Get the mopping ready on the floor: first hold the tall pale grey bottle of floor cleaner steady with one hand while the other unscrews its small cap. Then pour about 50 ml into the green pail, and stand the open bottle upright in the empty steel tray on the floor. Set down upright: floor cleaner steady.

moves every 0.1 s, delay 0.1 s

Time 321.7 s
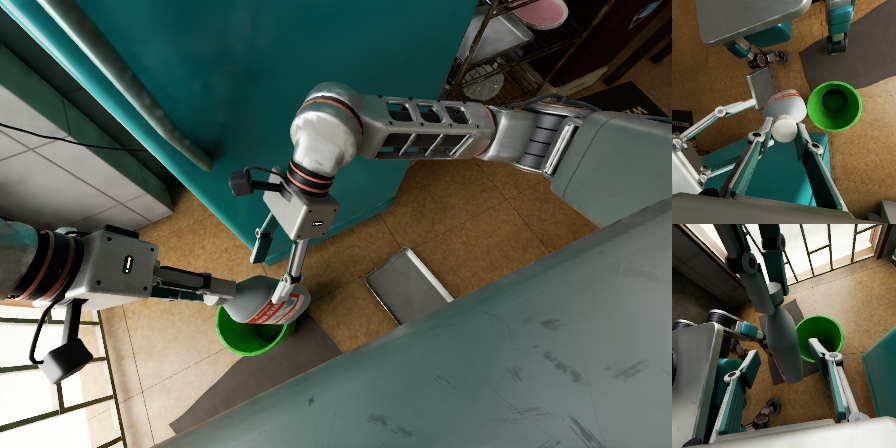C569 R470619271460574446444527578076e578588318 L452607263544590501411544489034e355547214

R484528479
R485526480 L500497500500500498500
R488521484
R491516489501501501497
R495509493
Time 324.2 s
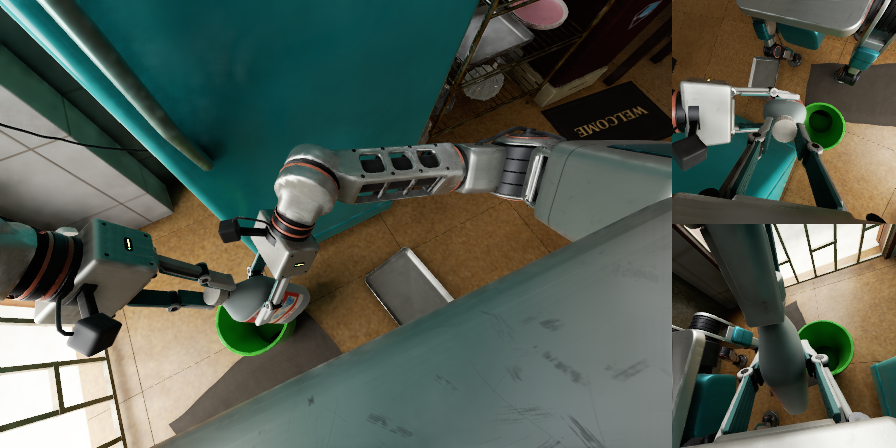C569 R463632262459574446444526578050e572596311 L452608263544590501431534436034e355550213

L500497498468437498500
L500497498468437498500e503510496
L500497499468438498500
L501497499468438498500
L501497499469438498500
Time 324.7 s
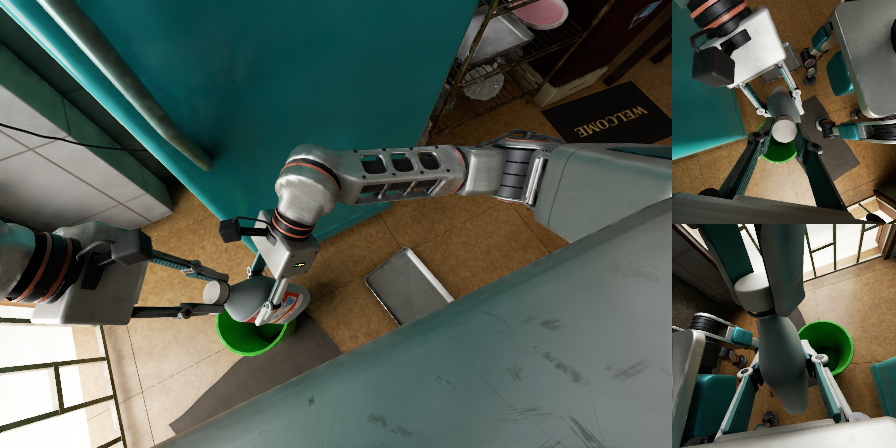C569 R463632262459573446444526578050e572596310 L452607262544590500508497400034e356554212

L501497499468438498500
L501497499468438498500
L501497499468437498500
L501497499468437498500
L501497499469438498500
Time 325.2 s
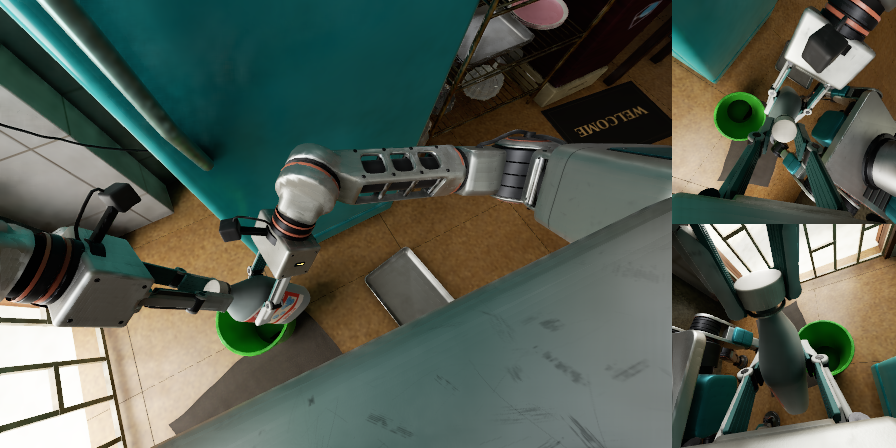C569 R463632262459573446444527578050e572596310 L452607262544590500578462450034e357560211

L501497500469438498500
L501497500468438498500
L501497501468438498500
L501497501468438498500
L501497501468438498500
